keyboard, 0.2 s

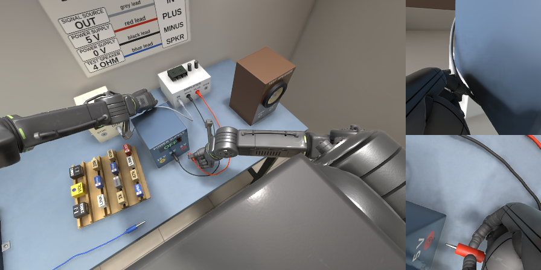R -43 629 298, -87 49 -5, 47 85 26, 2, tips 14 28 90, 16 46 92, 6 37 53, -8 36 47, -18 35 42. L -210 523 454, -40 73 55, -85 -7 -51, 61, tips 13 11 103, 13 -89 104, 5 -37 62, -8 -34 56, -18 -33 50. Base. Head -32 57. Camera 1465, 0 84 54, 100 0 0

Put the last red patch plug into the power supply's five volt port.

R> x2 L> f1 x1
